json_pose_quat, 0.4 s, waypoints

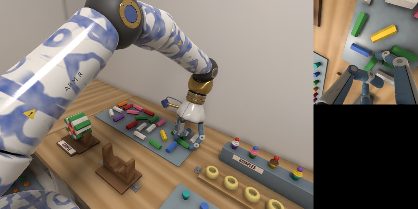R 556 -110 849, -25 7 -97, 93 -28 -26, 50, tips 0 28 102, 31 17 147, -31 17 147. Base. Camera 81 -240 1252, 79 39 -48, 47 -88 7
{"arm": {"position": [0.556, -0.110, 0.849], "rotation": [0.104, -0.795, -0.593, 0.080], "gripper": 0.050, "thumb": [0.000, 0.028, 0.102], "index": [0.031, 0.017, 0.147], "middle": [-0.031, 0.017, 0.147]}, "base": [0.000, 0.000, 0.000]}

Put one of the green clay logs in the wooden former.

{"arm": {"position": [0.551, -0.108, 0.864], "rotation": [0.104, -0.788, -0.601, 0.081], "gripper": 0.035, "thumb": [0.000, 0.028, 0.103], "index": [0.023, 0.017, 0.146], "middle": [-0.024, 0.017, 0.146]}}
